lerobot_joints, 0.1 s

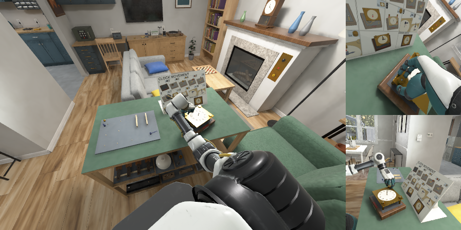R joints 21 20 83 -15 -91 66, 484 -469 98, 0 0 -100, 28 -96 0, 27, tips 13 24 124, 28 66 125, 5 66 125, -10 42 57, -22 41 51. Torso joints 444. Base. Head -35 46. Camera 58 -51 698, 57 -40 -72, -58 -81 0
{"j1.pos": 21.4, "j2.pos": 20.4, "j3.pos": 83.3, "j4.pos": -15.4, "j5.pos": -91.1, "j6.pos": 66.0, "grip.pos": 28, "thumb_x.pos": 12.8, "thumb_y.pos": 24.3, "thumb_z.pos": 123.9, "index_x.pos": 27.5, "index_y.pos": 65.6, "index_z.pos": 124.9, "middle_x.pos": 5.3, "middle_y.pos": 66.4, "middle_z.pos": 125.1, "ring_x.pos": -10.3, "ring_y.pos": 41.6, "ring_z.pos": 57.2, "little_x.pos": -21.6, "little_y.pos": 40.6, "little_z.pos": 51.4, "t1.pos": 444.0, "forward.pos": 0.0, "left.pos": 0.0, "turn_left.pos": 0.0, "pan.pos": -35.5, "tilt.pos": 45.8}

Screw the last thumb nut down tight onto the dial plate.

{"j1.pos": 21.4, "j2.pos": 20.4, "j3.pos": 83.2, "j4.pos": -15.5, "j5.pos": -91.1, "j6.pos": 66.1, "grip.pos": 29, "thumb_x.pos": 14.3, "thumb_y.pos": 24.7, "thumb_z.pos": 124.3, "index_x.pos": 24.4, "index_y.pos": 67.9, "index_z.pos": 125.4, "middle_x.pos": 6.3, "middle_y.pos": 68.4, "middle_z.pos": 125.1, "ring_x.pos": -10.3, "ring_y.pos": 40.4, "ring_z.pos": 62.5, "little_x.pos": -21.1, "little_y.pos": 39.3, "little_z.pos": 56.9, "t1.pos": 444.0, "forward.pos": 0.0, "left.pos": 0.0, "turn_left.pos": 0.0, "pan.pos": -35.4, "tilt.pos": 45.8}
